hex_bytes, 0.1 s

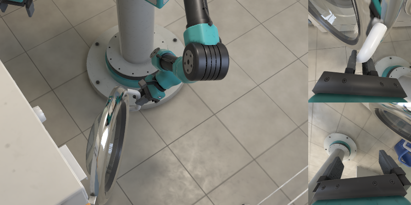R -488 1204 1063, 0 100 0, -98 0 21, 94. L -37 1446 817, -72 64 -28, -35 2 94, 19. Camera 1898, 1 87 49, 100 -2 0

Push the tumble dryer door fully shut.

80080080080080080000089E8BA8BF84A7FD7C1FC8
